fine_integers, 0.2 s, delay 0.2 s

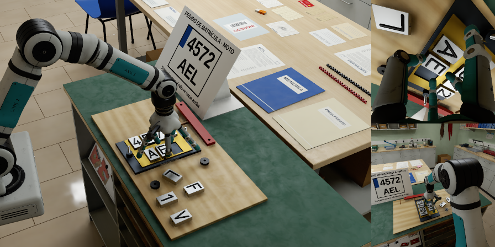R 591 55 901, 3 0 -100, 18 98 1, 55, tips 0 -38 146, 94 -31 143, 22 31 147, -18 25 145, -100 -33 140. Base. Camera 199 -1145 1990, 28 73 -62, 94 -35 1
59067,5456,90086,2768,31039,97,5522,0,-3769,14620,9381,-3055,14349,2236,3136,14653,-1826,2458,14486,-10041,-3294,13960,0,0,0

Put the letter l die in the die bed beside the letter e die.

58514,3287,93867,9723,28649,782,7879,0,-4811,14614,10826,-3526,13325,2801,3890,14660,-2755,3801,14598,-10981,-3600,13171,8,5,-1
